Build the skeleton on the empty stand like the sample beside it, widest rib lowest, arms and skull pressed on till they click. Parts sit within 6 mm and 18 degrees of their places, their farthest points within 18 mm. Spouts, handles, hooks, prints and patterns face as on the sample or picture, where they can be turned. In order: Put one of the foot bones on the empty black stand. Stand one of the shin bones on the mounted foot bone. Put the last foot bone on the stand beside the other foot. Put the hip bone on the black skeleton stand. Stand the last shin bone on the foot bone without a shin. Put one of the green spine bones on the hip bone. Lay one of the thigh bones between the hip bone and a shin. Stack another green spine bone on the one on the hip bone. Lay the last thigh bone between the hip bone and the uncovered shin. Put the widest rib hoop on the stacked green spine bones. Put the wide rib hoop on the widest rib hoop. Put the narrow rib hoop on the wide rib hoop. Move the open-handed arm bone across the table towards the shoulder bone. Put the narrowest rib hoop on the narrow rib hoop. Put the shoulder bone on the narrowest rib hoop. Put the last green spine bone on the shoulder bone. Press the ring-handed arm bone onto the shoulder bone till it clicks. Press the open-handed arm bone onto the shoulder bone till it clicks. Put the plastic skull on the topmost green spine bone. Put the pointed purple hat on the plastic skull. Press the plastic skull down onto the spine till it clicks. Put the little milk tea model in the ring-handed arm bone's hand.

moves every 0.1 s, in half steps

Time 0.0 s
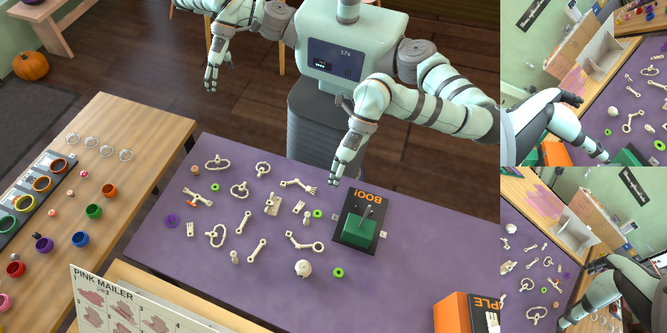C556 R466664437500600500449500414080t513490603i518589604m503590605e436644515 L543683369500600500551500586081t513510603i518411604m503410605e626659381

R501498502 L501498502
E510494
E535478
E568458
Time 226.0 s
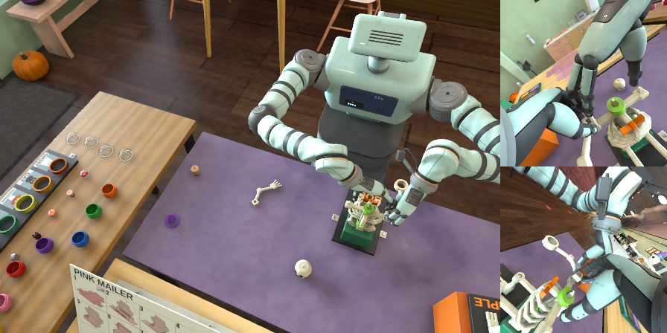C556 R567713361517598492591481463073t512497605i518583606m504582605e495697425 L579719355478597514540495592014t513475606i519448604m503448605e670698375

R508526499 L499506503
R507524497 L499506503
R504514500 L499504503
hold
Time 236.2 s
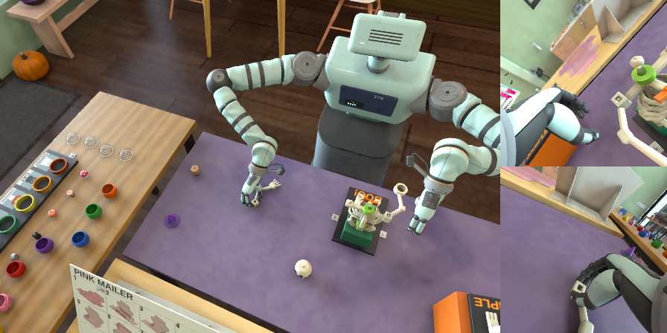C556 R484770395516596478420500440018t513523604i518554605m504555605e457703479 L593718348500600500540500592031t512483605i518439605m504439605e675694378

Rt502516498i500486495m500487494
Rm500487493
Rt501517496m500490494
Ri499491496m500493496
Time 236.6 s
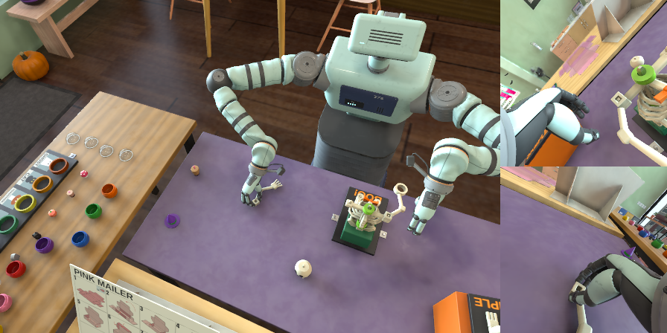C556 R484770395516596478420500440014t513522606i519550604m503550603e457703479 L593718348500600500540500592031t512483605i518439605m504439605e675694378

Rt501519495m501493497
hold
hold
hold
hold
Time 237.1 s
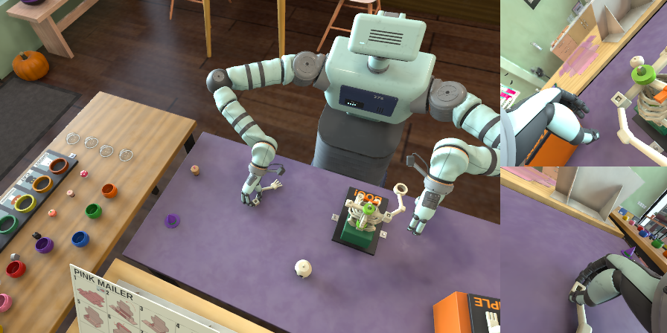C556 R484770395516596478420500440015t513523606i519550604m504550603e457703479 L593718348500600500540500592031t512483605i518439605m504439605e675694378

R506484500 L495494504498508501500t500504500i499495501m500495500
R514470497 L488490509498516501500t500510500i499489501m500490500
R524456491500498500500 L486490509498522501500t500515500i500485500m500485500
R537446486500494500500 L485488510496528501500t500517499i500484499m500484499
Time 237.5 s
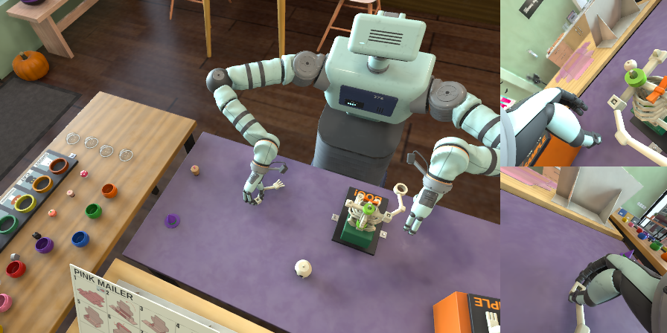C556 R487765394517596478420500440014t513522606i519549604m504550603e458701477 L591717349499600499550501587050t512492605i518429606m504429606e674695378

R552436480500490500500e510476464 L485488510496534501500
R564432476500488500500e513472456 L485488510497536503500m500494500e493526494
R569432474500486500500 L485490510497536503500
R569432474500484500500 L485490510497536503500
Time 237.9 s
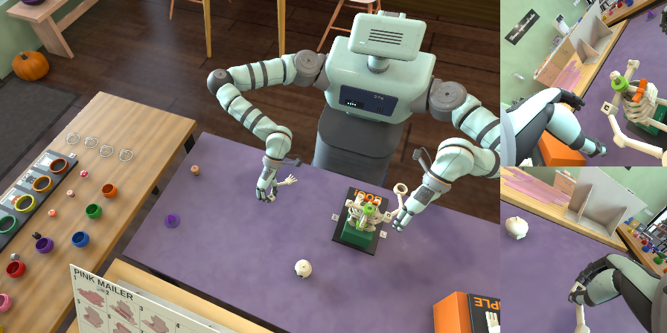C556 R498753389518596479425500434014t513522606i519549604m504550603e460696469 L587715351497600497569504573072t512503604i518418605m504418605e674699377

R569434474500484500500 L486490509497536503500
R571434473500484500500 L486488509497536503500
R573436472500482500500 L486490509498536505500
R573436472499482498500 L488490509498536505500
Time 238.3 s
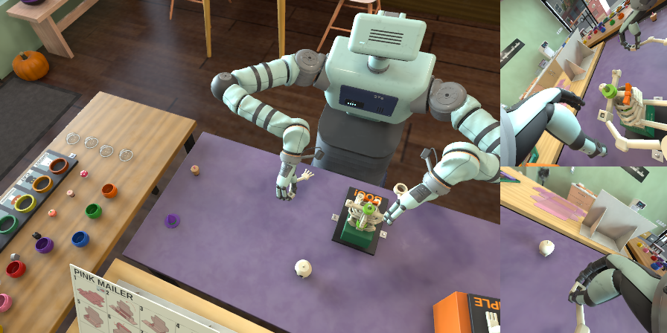C556 R515737382520596482435500424014t513522606i519549604m504550603e466690457 L583713353493600496588508548073t512503604i518418605m504418605e673703376

R571436473499482498500 L488490509498536505500
R571436473500482500500 L486490509500536504500
R570438471498482501500 L486492509499536503500
R572440470497482499500 L486490508497536503500
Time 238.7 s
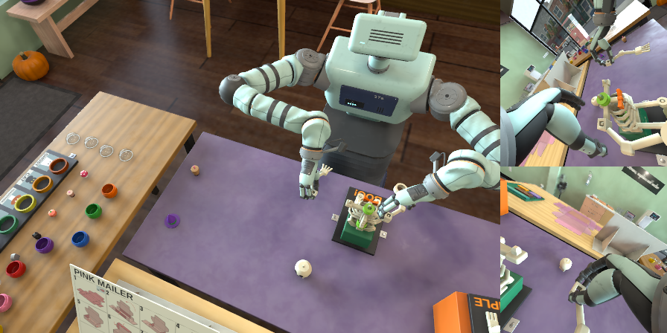C556 R529725376522596485445500417014t513522606i519549604m504550603e474684447 L581712354490599497596511525073t512503604i518418605m504418605e669706375

R575442472499484498500 L486490509500536504500
R575444472500486500500 L486490509500536504500
R572456475500488500500 L485490510500536504500
R564472478497492499500 L483490511500536504500e461516487
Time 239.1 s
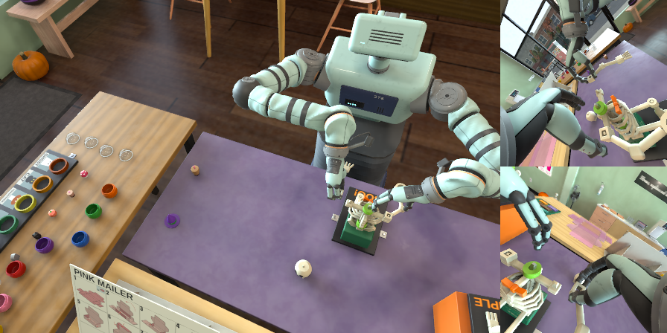C556 R548713369524596488456500410014t513522606i519549604m504550603e485678437 L577710356486599501599514494073t512503604i518418605m504418605e664709373

R545496483497494499500 L482490509500536504500e456514487
R524512491 L480490510501536504500
R510514498 L479488512501532504500
L479490512501528504500
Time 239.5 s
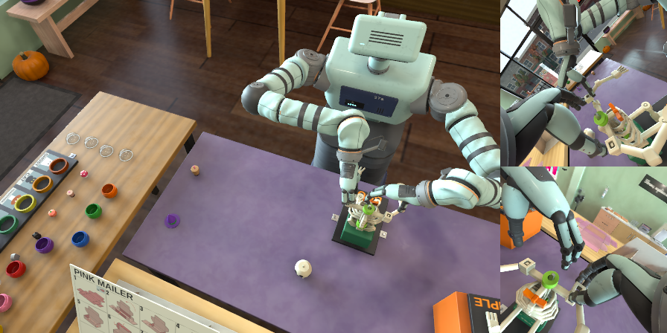C556 R555714365524596488458500409014t513522606i519549604m504550603e491679432 L574709357484599505594517470073t512503604i518418605m504418605e655710370

R500500504 L481492512501522502500
L483496511500514500500
L488496509500506500500
L494498507
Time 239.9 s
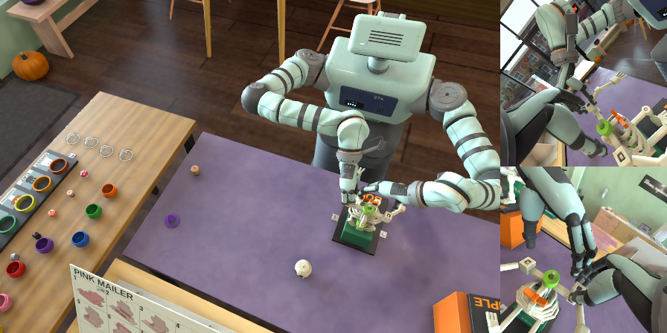C556 R555715366525596488458499409014t513522606i519549604m504550603e490679432 L569708359483598508588519457073t512503604i518418605m504418605e650710369

hold
hold
L501498502
hold
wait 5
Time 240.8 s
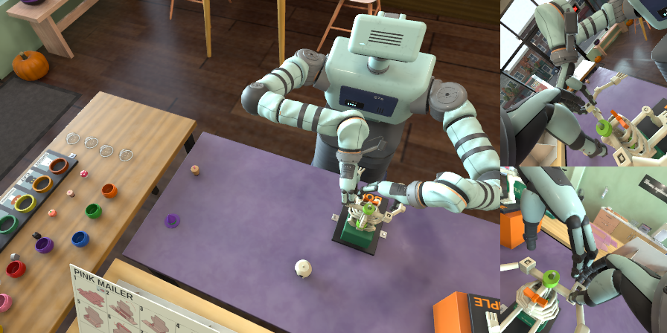C556 R555715366525596488458499409014t513522606i519549604m504550603e490679432 L569708359483598508588519457073t512503604i518418605m504418605e650710369

R496498501510498492500 L497500503
R495502498517496487500 L495506504
R495504498512496491500 L495508504
R498504501 L496506506
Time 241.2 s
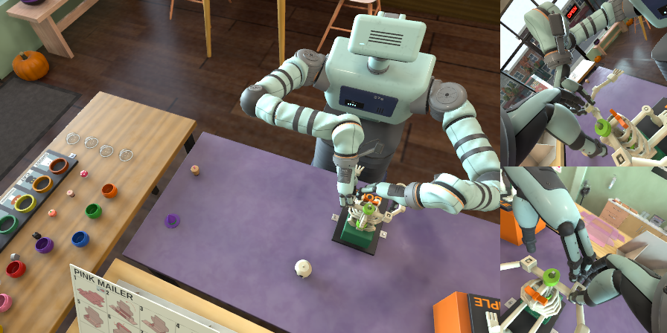C556 R554716365531595497461510409014t513522606i519549604m504550603e490681432 L568710359483598508588519457073t512503604i518418605m504418605e650711370

R499504503 L494508507498502501500
R500504504 L494510507
R499504503 L494512507
R499506503 L492512507
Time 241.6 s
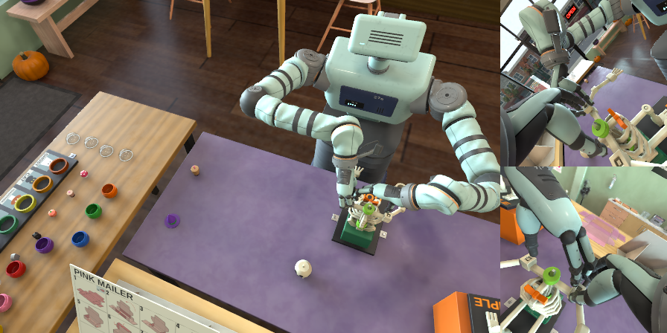C556 R554717365531595497460509409014t513522606i519549604m504550603e489682432 L567713360483598508588519456073t512503604i518418605m504418605e649713370

R499510503 L491516505
R497510503 L489518506
R500508504 L490518508
R500506504 L492514507
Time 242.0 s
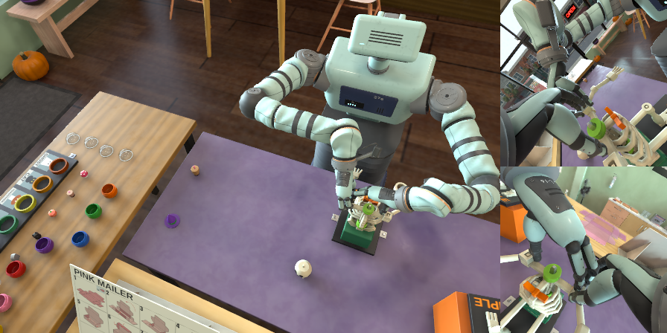C556 R554720365531595497461509409014t513522606i519549604m504550603e489684432 L565718361483598508588519456073t512503604i518418605m504418605e648716370

R499504503 L496506506
L499500503
L501502502
L499504503
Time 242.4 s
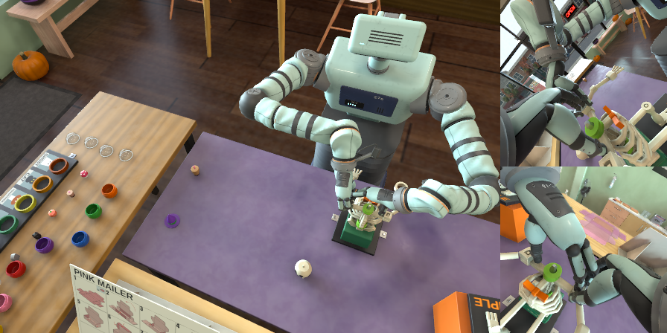C556 R554721365531595497461509409014t513522606i519549604m504550603e489684432 L565719361483598508588519456073t512503604i517418605m504418605e648717370

L499506503
L501508504
L501510504
L501514502i501500501
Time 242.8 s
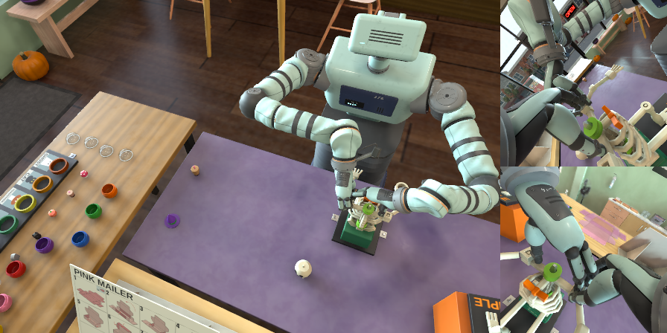C556 R554721366531595496460509409014t513522606i519549604m504550603e489684432 L565720362483598507588519456073t511503604i517418605m503417605e649718370

L498518501t503500501
L498520501
L500522500t504500501
hold
Lt505500501m500502501
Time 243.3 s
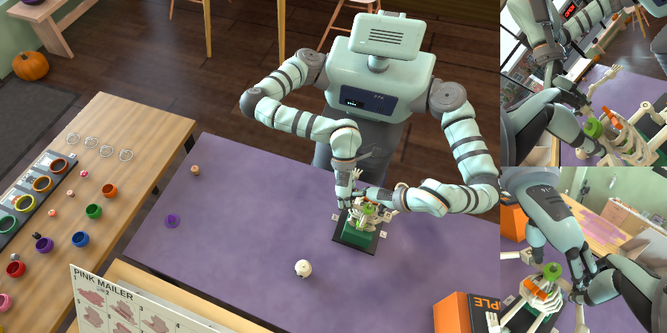C556 R554721366531595496460509409014t514522606i519549604m504550603e489684432 L565720362483598507588518456074t510503605i517418606m504416605e648718370

hold
Lt506501500i502500500m500503501
Lt506501499i502500499
hold
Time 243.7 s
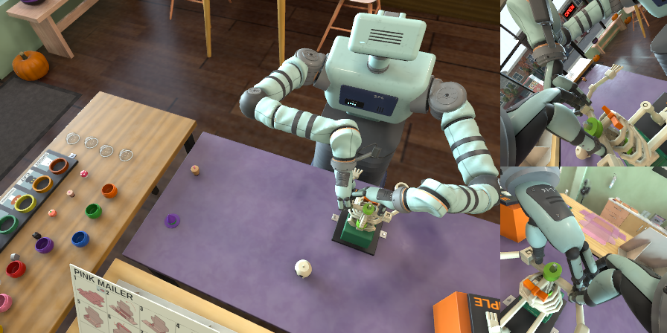C556 R554721366531595496460509409014t514522606i519549604m504550603e489685432 L565720362483598507588518456073t511503605i518418606m504416605e648718370

R499498498 Lt507501499m500504501
hold
hold
L500520500503500501500t507500500m500505501
hold
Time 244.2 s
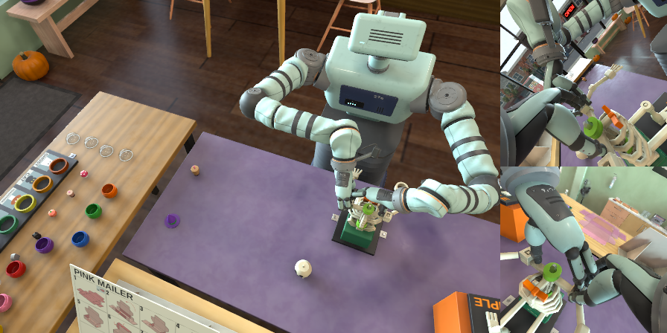C556 R554721365531595496461509409014t514522606i519549604m504550603e489685432 L565720361483598507588518456074t512504604i518418605m504416605e648718370

L501522502
L501524502
L501526502t507500501m499506502
L501528502i501500501
hold
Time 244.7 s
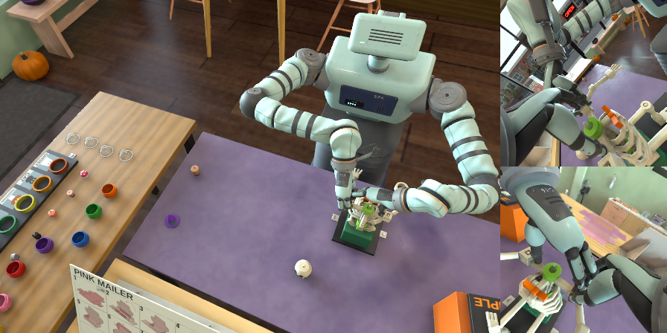C556 R554721365531595496461509409014t514522606i519550604m504550603e489685432 L565720362483598507588518456074t512504604i518418605m503417605e648718370

Lm500506501
R499496498 Li502500500
hold
Lt509500501m500506501
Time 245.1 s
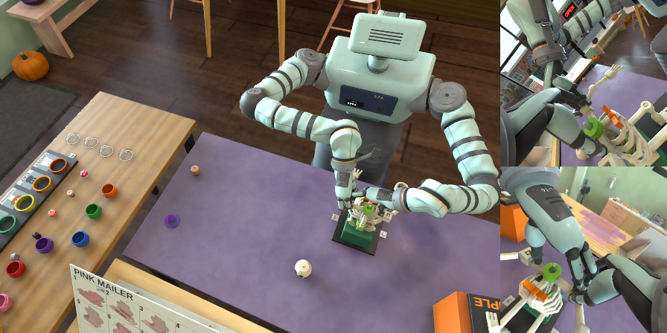C556 R554721365531595496461509409015t514522606i519550604m504550603e489685431 L565720362483598507588518456073t512504604i517418606m503417605e648718370

Rt500510498i499496498m500496498 L500522500t509501501i502498500m500505501
Rt500499500i500499500m500499500 L500512500
Ri500501500m500501500 L501502502
R501496502t500499500i500502500m500502500 L501490504t506502499i502498499
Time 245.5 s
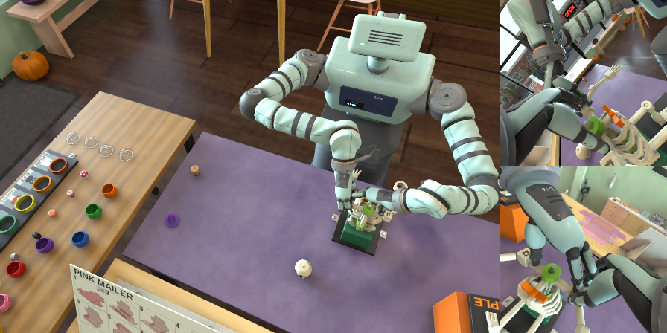C556 R554721365531595497460510409018t513519606i519550604m504551603e489685432 L564719361483598507588518456073t517504605i518418606m503420606e648717370

R500488504t500499500i500503500m500503500 L503478503t505501499m501503500
R496476506t501499499i500503500m500503500 L506464500t499500499i501498499m501499499
R483470506t500493498i500510501m500509501 L512462491500492500500t494500499m500496499
R460470509501500504500t500496498i500508501 L518466480500482500500t493500500i499500500
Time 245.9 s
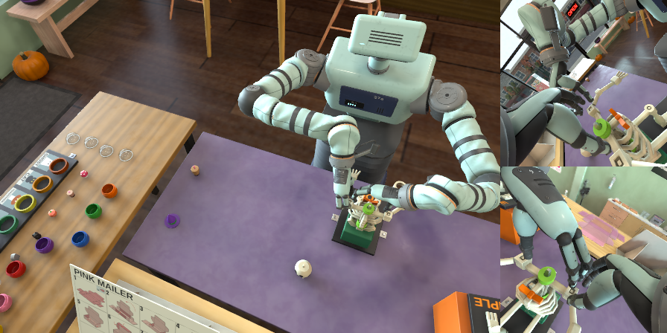C556 R551716365530595497460509409029t513516605i519557605m504557604e488682433 L567713359483598507590519460074t516504604i520416605m504419605e649713370

R439480513500500506500t499498499i499505501m500505501 L525474471499472498500t495500500i498501500m500497500
R422496515501500508500t499502500m500502501 L530484465499466498500
R409512515502500510500i499501500 L530492465499464498500
R410522517502500512500t500502500 L528498468499464498500e526504507
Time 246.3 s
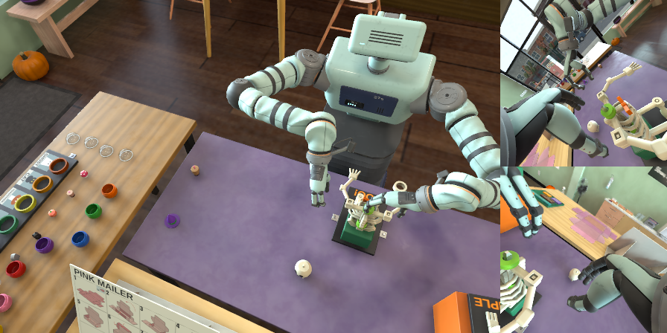C556 R535716368525597497460507409032t513516605i518560605m504561605e479682441 L572710352483598503597517481074t513504604i518417605m504417605e656710371

R412528516503500514500 L525500469499464498500
R412532516502500516500 L525502471499464498500
R414534516501500515500 L524504474499464498500
R414536516501498515500 L522504474500464496500
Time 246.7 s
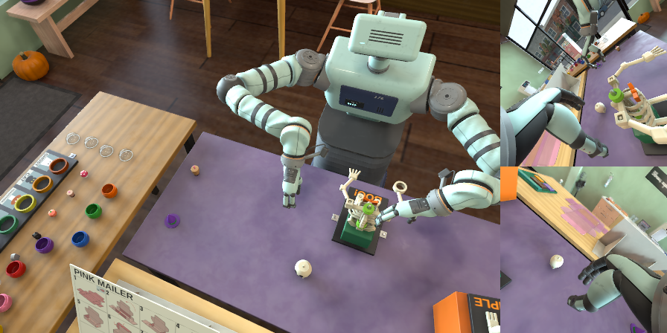C556 R513724371513599499460504408031t513517605i518561605m504561605e470687451 L578711344485599498598516512074t513504604i518417605m504417605e663710373

R414536516501500515500 L522504474500464496500
R414534516503500514500 L520504475499464498500
R420532515502500512500 L521506477499462498500
R428530514500500511500 L523506476501462497500
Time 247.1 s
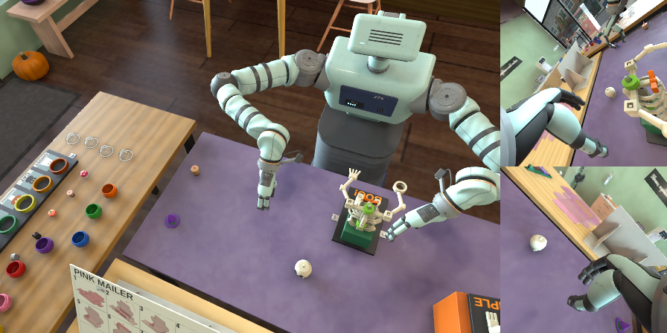C556 R494732374504600500460501408031t513517605i518561605m504561605e464691460 L583713338488599494591514539074t513504604i518417605m504417605e668708374

R440524512 L520506475501464497500
R456516508501500504500 L520506475501464497500
R472510506501500504500 L521506477502464499500
R487504505 L521508477502464499500
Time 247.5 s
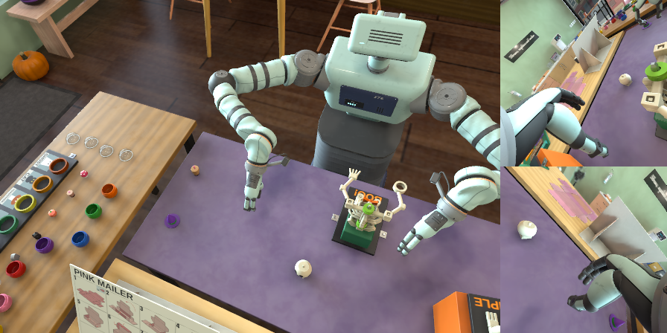C556 R485736376501600500460501408031t513517605i518561605m504561605e462694465 L588714332491599493577512563074t513504604i518417605m504417605e671705376

R494500502 L521508477501464497500
L522506474501464497500
L522506474501464497500
L522508474501464497500
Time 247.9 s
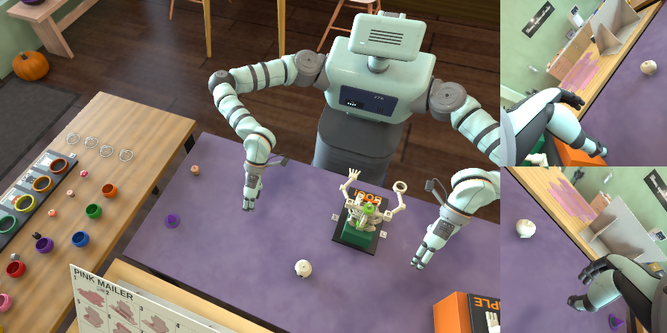C556 R485736376500600500460501408031t513517605i518561605m504561605e461694465 L593717326495600492556509582074t513504604i518417605m504417605e672703376

L522508474502464499500
L523508472502464499500
L525508471501464497500
L527508468502464499500
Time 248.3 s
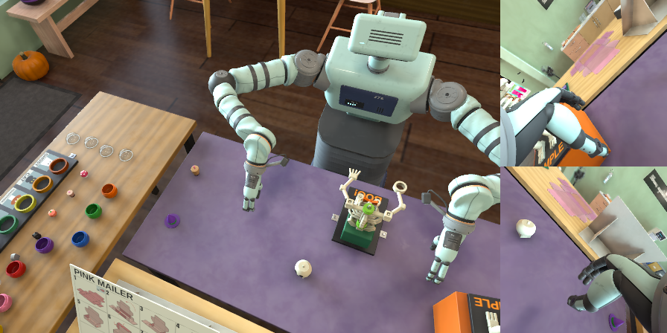C556 R485736376500600500460501408031t513517605i518561605m504561605e462694465 L598719319498600493532507595074t513504604i518417605m504417605e671702376

L528508468500464500500
L528510468500468500500
L525508471502474499500
L522506474502480499500
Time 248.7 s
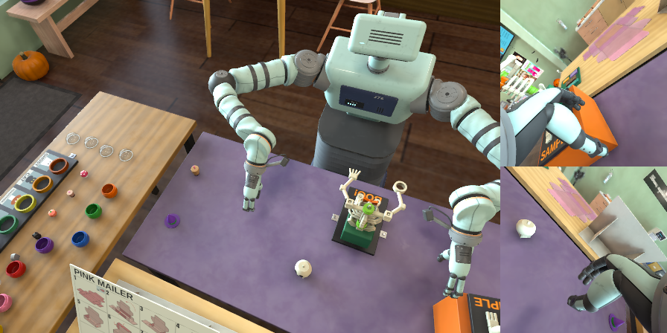C556 R485736376500600500460501408031t513517605i518561605m504561605e462694465 L604722312499600494509506599074t513504604i518417605m504417605e669701375

L515504484499486498500
L508500493
L504498499500498500500
hold
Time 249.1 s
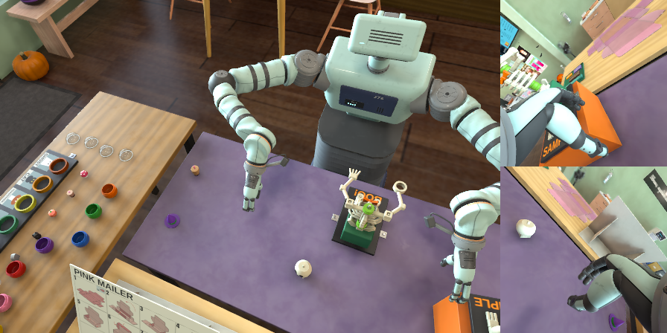C556 R485736376500600500460501408031t513517605i518561605m504561605e462694465 L606722310500600494504506600074t513504604i518417605m504417605e668701374

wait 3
R501498504
R502496506
R501496504
hold
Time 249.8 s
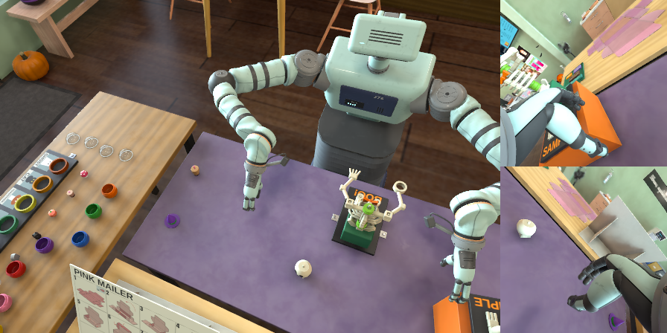C556 R485736376500600500460501408031t513517605i518561605m504561605e461694466 L606722310500600494505506600074t513504604i518417605m504417605e668701374

hold
B500498500
B500492500
B500483500
B500473500
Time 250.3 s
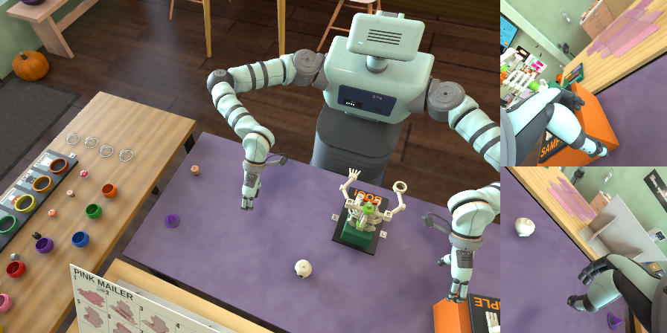C556 R483736377500600501460501408031t513517605i518561605m504561605e458694467 L603723311499600494504506600074t513504604i518417605m504417605e665701376

B500465500
B500457500
B500450500
B500445500
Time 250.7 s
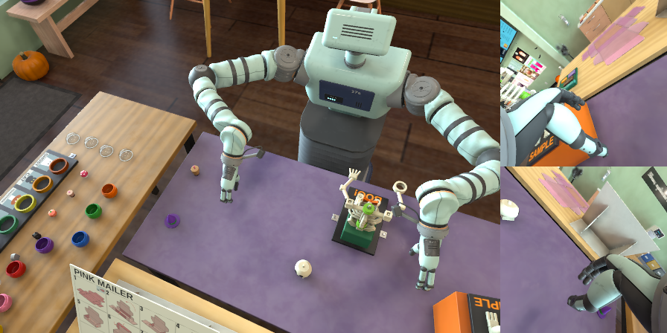C556 R465736385500600501460501408031t513517605i518561605m504561605e441694475 L586723319500600494505506600074t513504604i518417605m504417605e648701383

B500441500
B500436500
B500433500
B500432500
